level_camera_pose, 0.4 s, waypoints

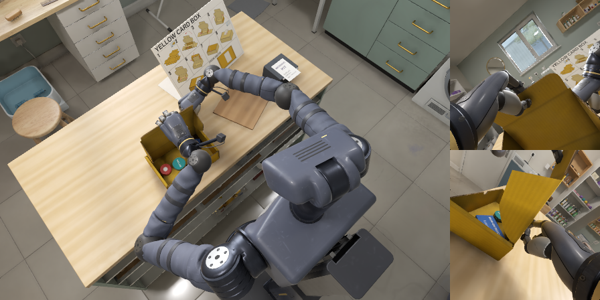R -165 1088 664, -23 95 -21, -69 -31 -65, 0, tips 33 79 94, 28 110 121, 6 40 64, -10 37 59, -22 38 55. L -197 895 555, -42 68 60, 38 74 -56, 0, tips 15 -37 123, 20 -51 125, 5 -51 124, -13 -51 123, -28 -56 109. Base. Camera 2025, -1 90 44, 100 1 0
R459772416477595479431469435000t500500500i500500500m500500500r500500500l500500500 L451724389458568560538574444000t500500500i500500500m500500500r500500500l500500500 B500500500

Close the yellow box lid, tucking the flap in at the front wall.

Rl500500501 L452731386446536577521593471000t502483494i500510496m499503498r501504497l501502500
